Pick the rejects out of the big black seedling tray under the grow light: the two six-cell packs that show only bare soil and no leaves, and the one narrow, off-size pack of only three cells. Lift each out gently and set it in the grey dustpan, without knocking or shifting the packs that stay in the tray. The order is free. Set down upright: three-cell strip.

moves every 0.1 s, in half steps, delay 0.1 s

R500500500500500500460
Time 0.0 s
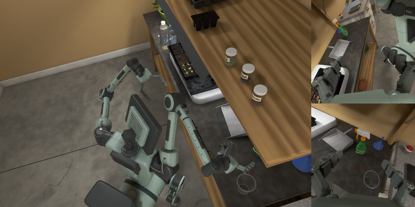C551 R568759373569554549557501418116e496715423 L472762479558553438419525446116e379792513

R501502494500504500460 L495500503
R505506485498510501460 L487500506
R508512471498520504500 L474500511
R514518458498530504500 L457500518
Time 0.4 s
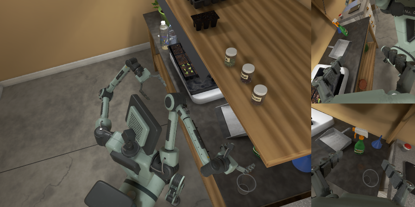C551 R569760370572555543550501414116e497716424 L469762481558554438419525447116e377792513

R516520450496536505500 L439500527
R515520448497538507500 L424500533
R514518451499536506460 L417500538
R512516452498536504460 L417500538
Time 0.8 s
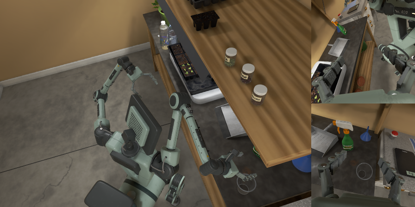C551 R573765359578558521525501403084e504722428 L453762487558553439420526446116e365794510

R510514451498538504460 L424500533
R509514454498538504472 L437500528
R507512455499538503500 L454500521
R506510456499536503500 L471502514
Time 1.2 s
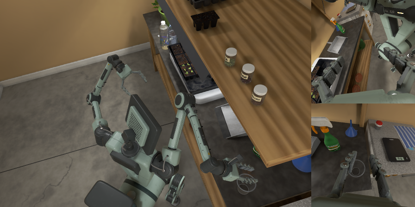C551 R575768349579561498497501400042e510730433 L439762493558553439420526446116e355795507

R504508457498536501500 L485500507
R505504459498538501500
R502502461500538500500 L500500500
R498502463499536498500
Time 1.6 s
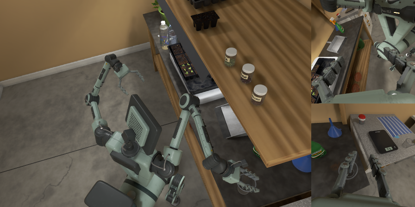C551 R576769340575561476469501405042e515739438 L437762494558553438419525446116e354795507

R494498464498536497500
R493496467498538497500
R491492470496538498500
R487488472496536498500
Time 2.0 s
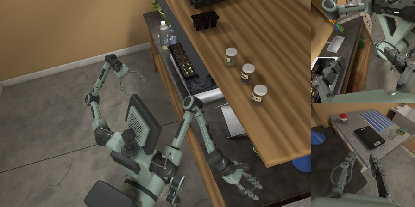C551 R574768332567559455444500417042e520750442 L437762494558554438419525446116e354795507

R485484476495536496500
R482482478494536494500
R478478483493536493500
R473474486491536494500
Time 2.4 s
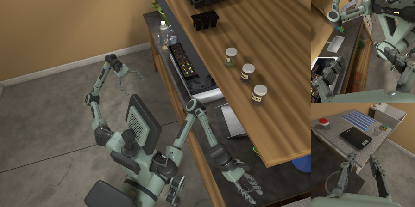C551 R570764328554555436424500435042e523762445 L437762494558554438419525446116e354795507

R468468490489534493500
R465468493489534493500
R462468496490536495500
R460468497488536496500
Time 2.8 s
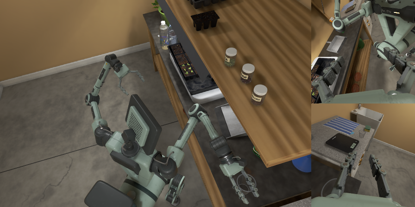C551 R563757326537547420409500458042e527775445 L437762494558554438419525446116e354795507

R456470497489534497500
R450470499491534496500
R444472502492536498500
R439476505493538500500
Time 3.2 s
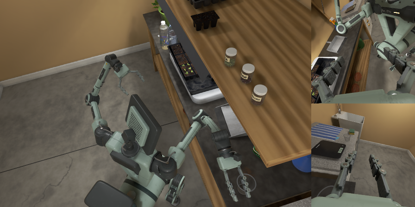C551 R552750326516539409401500483042e533785442 L437762494558554438419525446116e354795507

R433480506496538500500
R427482508496536500500
R418486512498536501500
R408490515503538501500
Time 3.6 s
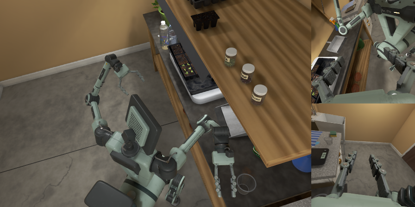C551 R535746328490536407401500511042e538790437 L437762494558554438419525446116e354795507

R400494518504538500500
R396498523506536499500
R399500530507536500500
R405500541507538500500
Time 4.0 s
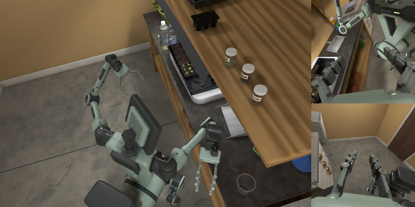C551 R513745333466540415407501537042e543790433 L437762494558554438419525447116e354795507

R416502550506538499500
R428500559506538499500
R444498568506538499500
R457496574503538498500
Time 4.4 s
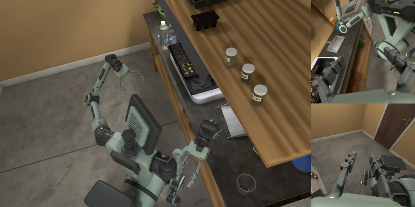C551 R497744345445543428421501561042e547792428 L437762494558554438419525447116e354795507

R467494582502538499500
R477494588503538501500
R487492593503538501500
R495490598503540501500
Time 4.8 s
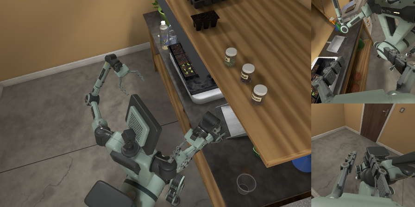C551 R492743364428544446441501581042e550796423 L437762494558554438419525447116e354795507

R503490602501540502500
R510490602501538502500
R512490606501538502500
R510492607504538502500
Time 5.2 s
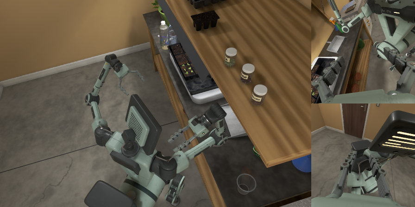C551 R493740387415542468466502594042e553798419 L437762494558554438419525446116e354795507

R507494597504534502500
R504496585503532501500
R502498563503524501500
R501498539503516501500
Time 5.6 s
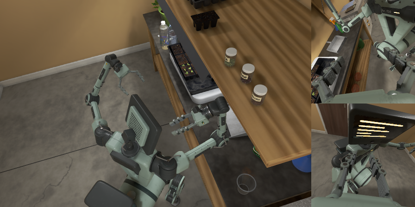C551 R493740406410542488487501599042e554799417 L437762494558554438419525446116e354795507

R501500521
R499500506502504499500
hold
hold
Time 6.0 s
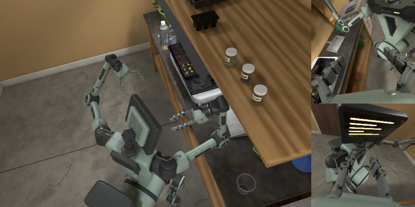C551 R493740409410542492492500600042e554799417 L437762494558554438419525447116e354795507

R500500500
R495504508502506499500
R487508517500512496500e512500481
R477514531499520491500e522492463
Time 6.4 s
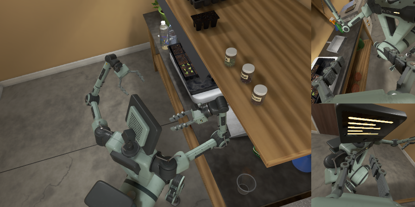C551 R492740410410543496496500600042e555799415 L437762494558554438419525447116e354795507

R470518542500528488500e522488463
R467520549500532488500e526484451
R468522551499534487500e526480451
R469524552499536487500
